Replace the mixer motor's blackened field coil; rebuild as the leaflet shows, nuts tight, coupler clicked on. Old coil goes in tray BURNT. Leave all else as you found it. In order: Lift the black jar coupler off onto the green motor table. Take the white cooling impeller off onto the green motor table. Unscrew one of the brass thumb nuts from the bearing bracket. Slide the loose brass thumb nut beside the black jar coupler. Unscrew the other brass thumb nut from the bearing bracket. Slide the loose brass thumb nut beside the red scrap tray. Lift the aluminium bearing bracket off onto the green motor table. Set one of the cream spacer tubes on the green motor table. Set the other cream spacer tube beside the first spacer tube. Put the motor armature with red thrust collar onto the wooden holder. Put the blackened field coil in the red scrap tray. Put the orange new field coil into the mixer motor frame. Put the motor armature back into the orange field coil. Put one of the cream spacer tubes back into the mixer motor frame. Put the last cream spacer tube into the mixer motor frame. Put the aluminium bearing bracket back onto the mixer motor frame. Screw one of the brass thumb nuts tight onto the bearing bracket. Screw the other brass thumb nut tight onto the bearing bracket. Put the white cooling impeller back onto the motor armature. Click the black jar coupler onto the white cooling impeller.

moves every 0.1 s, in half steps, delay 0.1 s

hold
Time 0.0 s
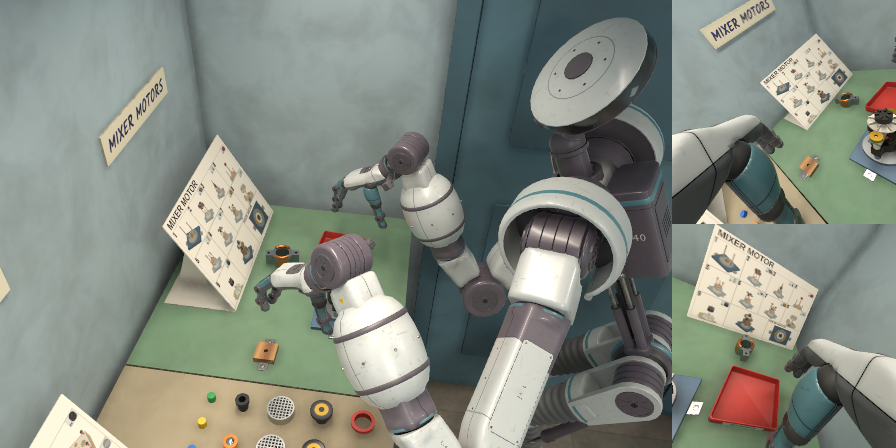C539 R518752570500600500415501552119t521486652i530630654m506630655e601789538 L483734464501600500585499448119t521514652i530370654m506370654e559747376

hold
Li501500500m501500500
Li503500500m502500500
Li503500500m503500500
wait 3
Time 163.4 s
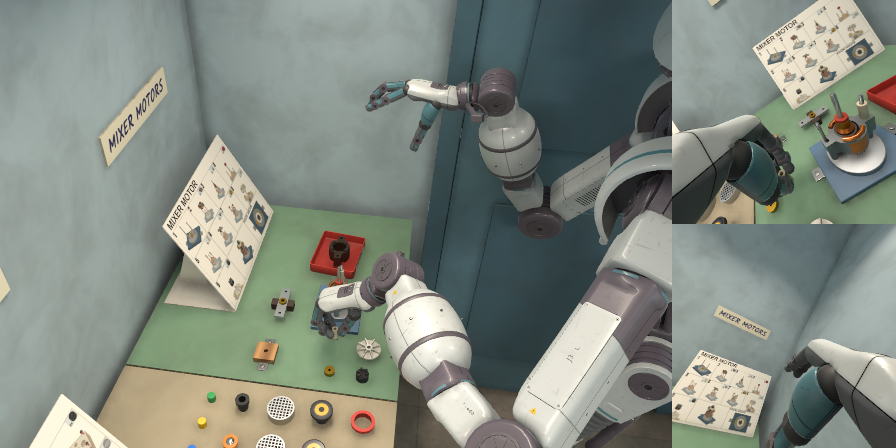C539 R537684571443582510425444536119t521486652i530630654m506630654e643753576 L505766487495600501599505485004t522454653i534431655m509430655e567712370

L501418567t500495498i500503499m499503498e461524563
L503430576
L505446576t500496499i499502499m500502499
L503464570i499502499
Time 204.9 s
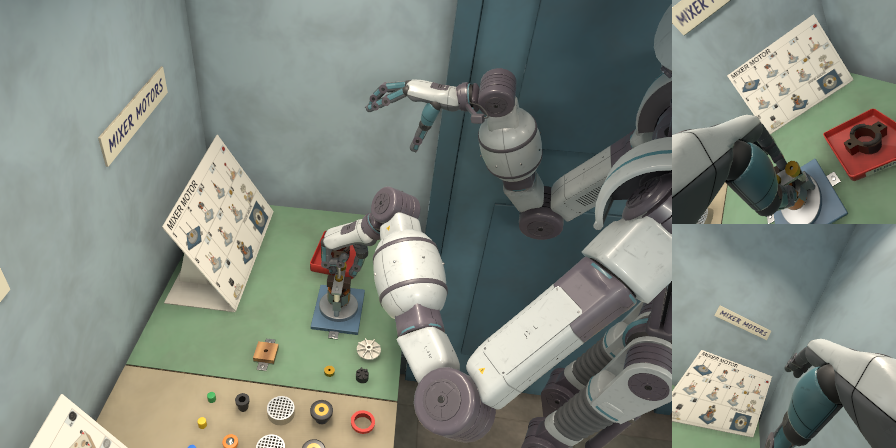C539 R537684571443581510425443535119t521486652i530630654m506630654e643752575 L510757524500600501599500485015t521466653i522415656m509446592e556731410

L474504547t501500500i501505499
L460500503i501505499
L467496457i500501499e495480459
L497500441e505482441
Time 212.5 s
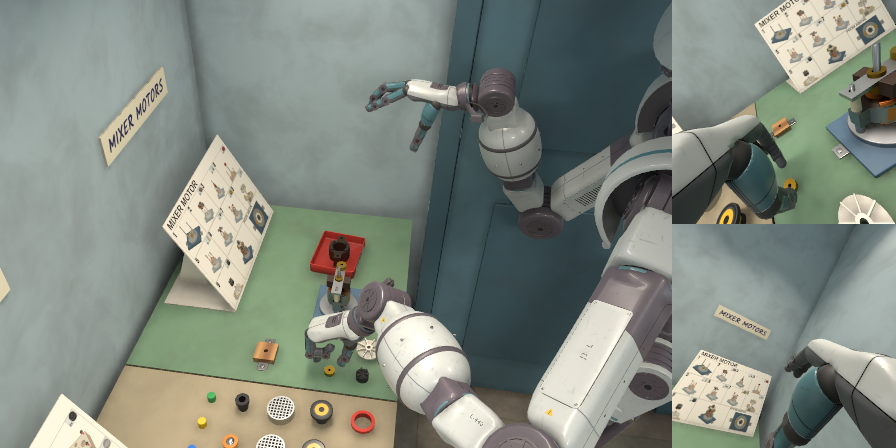C539 R537684571443582510425444536119t521486652i530630654m506630654e643752576 L501780469500600500599500484020t521470653i523414655m509446593e572702359

hold
hold
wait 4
L501498498
hold
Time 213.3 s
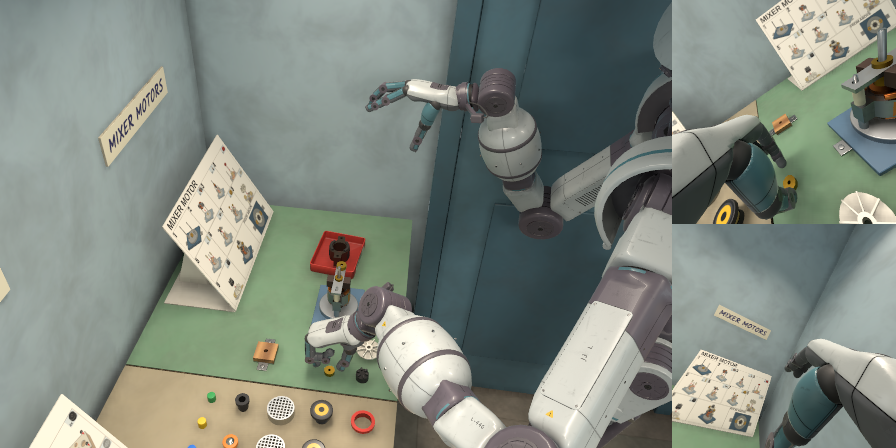C539 R537684572443582510425444536119t521486652i530630654m506630654e643752576 L500781468500600500599500485020t521470653i523414655m509446593e572702359

hold
hold
L500502500i500502500
L501504498i499500500
L503508497t500495499i500506499m500500499
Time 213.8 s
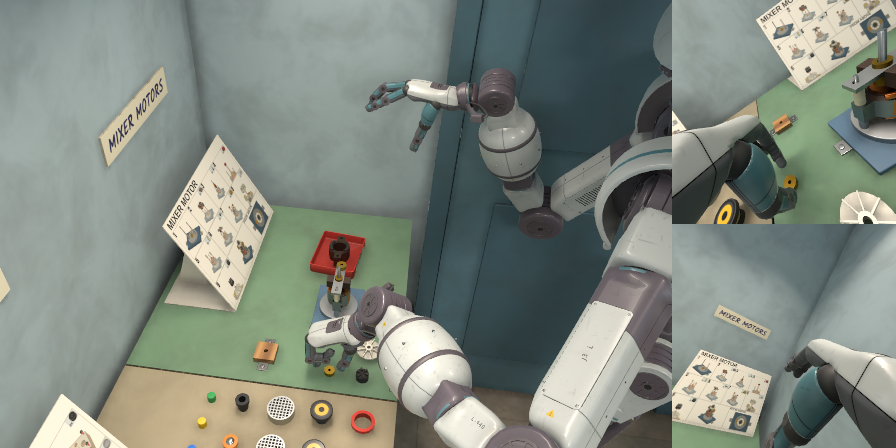C539 R537684572443582510425444536119t521486652i530630654m506630654e643752576 L501781468500600500599500485020t521470653i523415655m509446593e572702359

L503510497t500500501i500501500m500500501
L501510498t500498500i500502500m500500501
L500510500t501494499i501507499m500500499
L500510500t500499500i500501500m499500500
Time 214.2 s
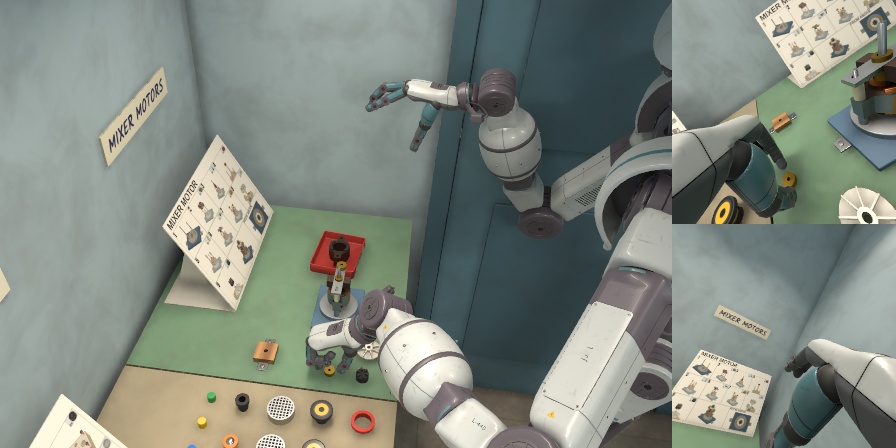C539 R537684572443582510425444536119t521486652i530630654m506630654e643752576 L501782467500600500599500485017t521468653i523417655m509446593e573703359

L500512500t500497500i500503500m500500499
L500512500t499502501i499496501m500500501
L500512500
L500510500
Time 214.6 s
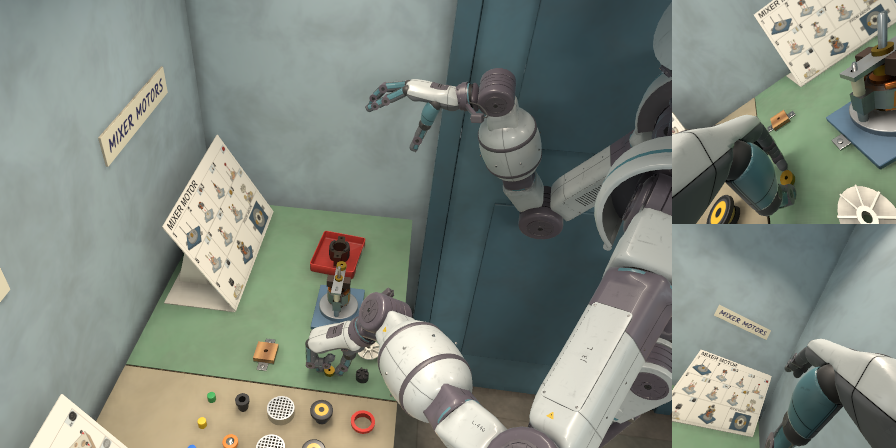C539 R537684572443582510425444536119t521486652i530630654m506630654e643752576 L501785468500600500599500485013t521466653i523419655m509446593e573704359

L500500500i500498500
hold
hold
hold
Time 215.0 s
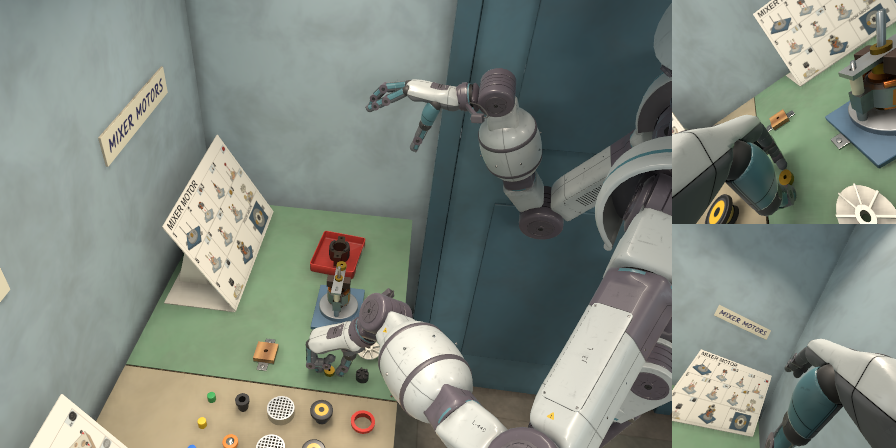C539 R537684572443582510425444536119t521486652i530630654m506630654e643752576 L501785468500600500599500485015t521467653i523417655m509446593e573704359

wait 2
Lt501498500i500501500
L501502498t500494500i500505500
hold
Lt500495500i500505500
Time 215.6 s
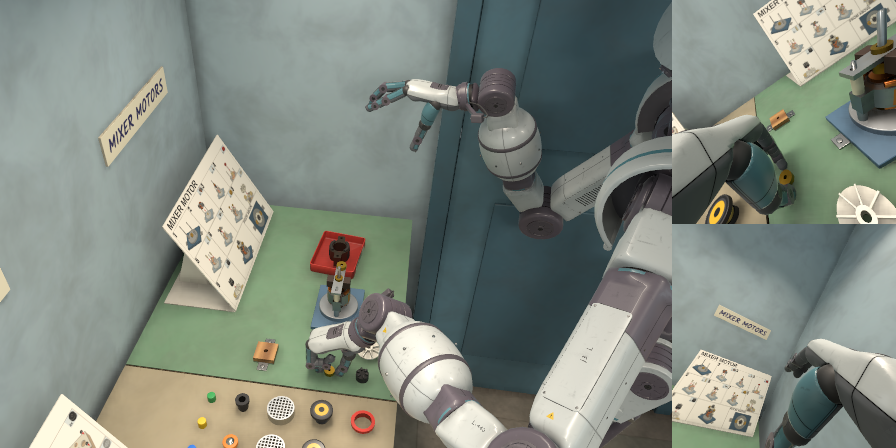C539 R537684572443581510426444536119t521486652i530630654m506630654e643752576 L501785468500600500599500485010t521464654i523420655m509446593e573704359

L500502500t500495500i501505500
Lt501496499i501504499m500500499
Lt501491497i501508497m500500496
Lt501488496i501511496
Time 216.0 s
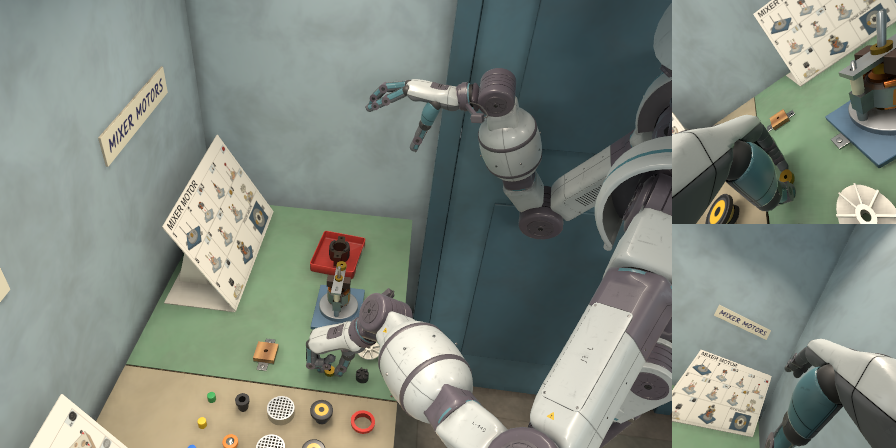C539 R537684572443582510425444536119t521486652i530630654m506630654e643752576 L501785468500600500599500485008t521463653i524423655m509446592e573704359

Lm500500496
Lt501488497m500500496
Lm500500496
Lm500500496
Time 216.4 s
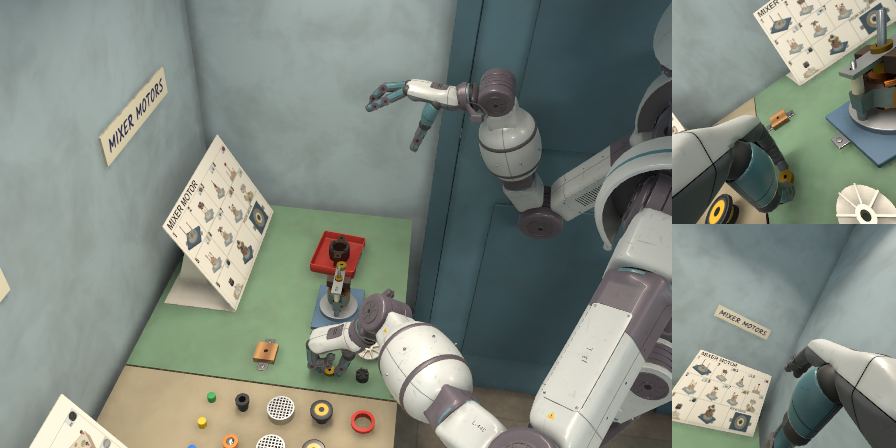C539 R537684572443582510425444536119t521486652i530630654m506630654e643752576 L501785468500600500599500485007t521462653i524423654m509446586e573704359

hold
Lt502489497m500500496
L500494500
L500484500m500500496
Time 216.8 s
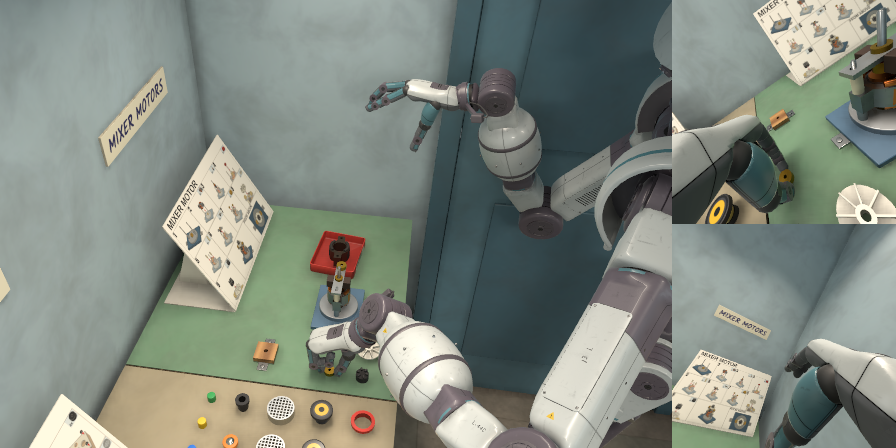C539 R537684572443582510425444536119t521486652i530630654m506630654e643752576 L501785468500600500599500485007t521462653i524423654m509445582e573704359

L501464511
L501444523m500499498
L504430545
L505426562
